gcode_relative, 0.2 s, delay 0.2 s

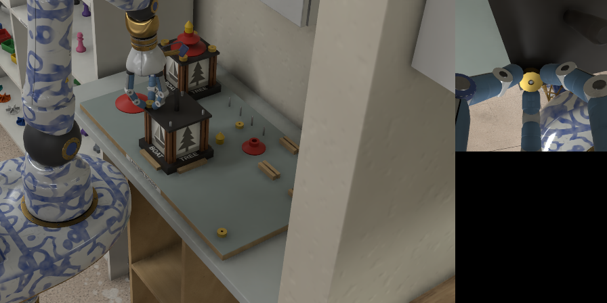R 359 126 159, 5 -5 -100, -70 -72 0, 19, tips 0 -17 146, 15 9 147, -15 9 148. Base. Camera -397 -1144 1173, 49 62 -62, 81 -58 5

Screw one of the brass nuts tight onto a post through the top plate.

G91 G1 X-0.3 Y0.5 Z2.0 A-0.6 B1.4 C25.2 S25.5
M100 (thumb) 0.0 -1.0 0.0
M100 (index) 1.0 1.2 0.2
M100 (middle) -2.1 1.4 -0.2
